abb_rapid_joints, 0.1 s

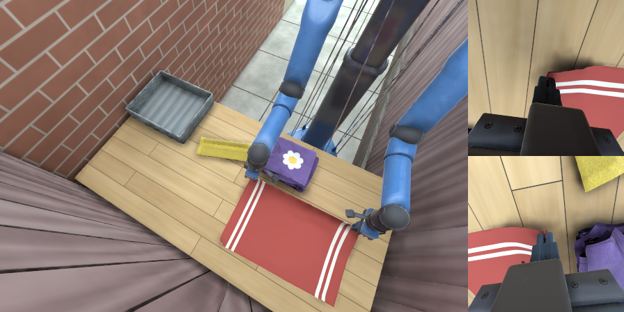R joints -2 13 84 0 -95 92, 527 -198 67, 4 0 -100, -100 0 -4, 2. L joints 5 12 86 1 -95 85, 519 251 68, 5 -1 -100, 100 0 5, 2. Torso joints 766. Base. Camera 827 -95 977, -35 -23 -91, -50 87 -3
T_ROB_R: MoveAbsJ [-2.3,13.2,84.3,-0.2,-95.2,92.2], vmax, fine, tool0;
T_ROB_R: g_MoveTo 1.9;
T_ROB_L: MoveAbsJ [4.9,11.7,86.4,0.6,-95.4,85.1], vmax, fine, tool0;
T_ROB_L: g_MoveTo 2.3;
Set_torso [766.2];
Set_base [0.0,0.0,0.0];

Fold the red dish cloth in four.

T_ROB_R: MoveAbsJ [-2.3,13.2,83.9,-0.2,-95.0,92.2], vmax, fine, tool0;
T_ROB_R: g_MoveTo 1.3;
T_ROB_L: MoveAbsJ [5.0,11.9,86.1,0.5,-95.2,85.0], vmax, fine, tool0;
T_ROB_L: g_MoveTo 0.0;
Set_base [0.1,0.0,0.0];
